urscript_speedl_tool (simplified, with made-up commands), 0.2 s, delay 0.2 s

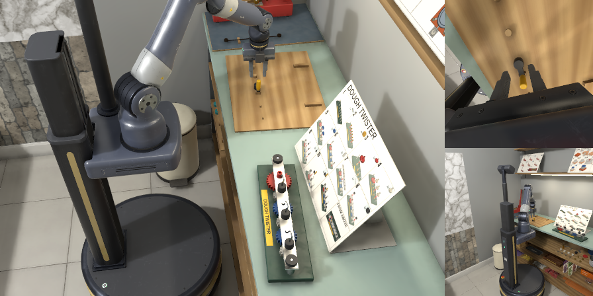R 109 1084 1463, 0 100 0, 100 0 6, 38. Base. Camera 1162, -1 71 70, 100 2 0

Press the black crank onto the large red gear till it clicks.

speedl(in_tool([0.001, 0.000, 0.101, 0.00, 0.00, 0.00]), a=5)
rq_move(168)
set_base([0.000, 0.000, 0.00])
